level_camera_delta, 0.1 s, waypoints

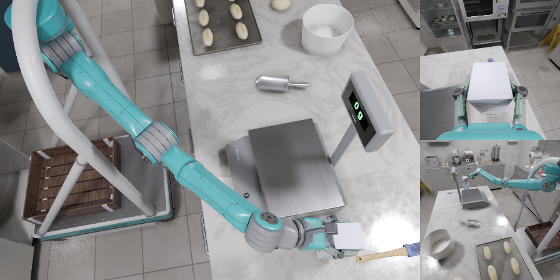R 262 818 142, 91 41 0, 0 0 -100, 62. Camera 1930, -9 88 47, 99 10 0

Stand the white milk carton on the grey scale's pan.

R500490501500500499493
